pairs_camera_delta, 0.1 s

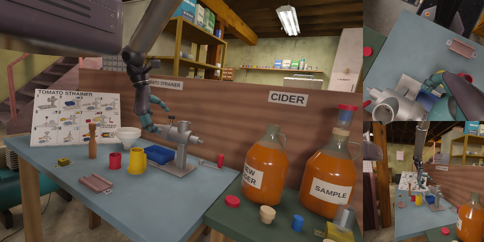R -75 -6 712, 58 58 58, -40 82 -42, 76, tips 15 1 124, 23 92 126, 6 92 126, -10 40 66, -22 39 59. Camera 1110, 9 -97 -21

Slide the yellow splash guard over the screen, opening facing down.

position x=-3 y=+5 z=-3 rotation rx=-0.8 ry=-10.0 rz=-8.8 grip=-1 thumb thumb_x=+0 thumb_y=+0 thumb_z=+0 index index_x=+0 index_y=+0 index_z=+0 middle middle_x=+0 middle_y=+0 middle_z=+0 ring ring_x=+0 ring_y=+0 ring_z=-1 little little_x=+0 little_y=+0 little_z=-1
